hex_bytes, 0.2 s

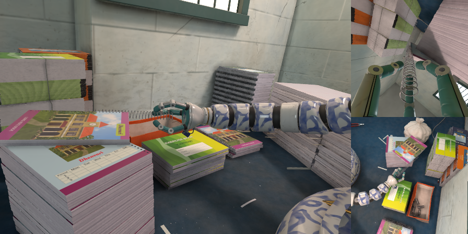R -37 238 693, -98 0 -20, 20 -8 -98, 31, tips 0 -23 147, 20 12 146, -20 12 147. Camera 480, 3 33 94, 100 -9 0

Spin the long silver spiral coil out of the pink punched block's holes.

7F67FF7FF8008007C7D43800816801800800800800800800
